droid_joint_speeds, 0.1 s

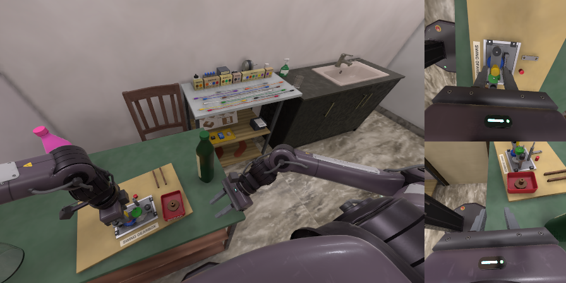R joints -2 70 -25 123 -52 12 29, 320 -131 92, 1 77 -64, 100 -1 0, 40. L joints 103 38 -122 111 -64 1 -105, 427 164 93, 0 0 -100, 100 8 0, 34. Torso joints 706. Base. Camera 127 -33 666, 62 -27 -73, -40 -92 0

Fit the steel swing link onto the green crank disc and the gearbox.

[-0.01, 0.01, 0.00, 0.01, 0.01, 0.00, 0.00, 0.64, 0.13, 0.05, 0.07, 0.08, -0.12, 0.10, 0.03, 0.69, 0.000, 0.000, 0.000, 0.00]
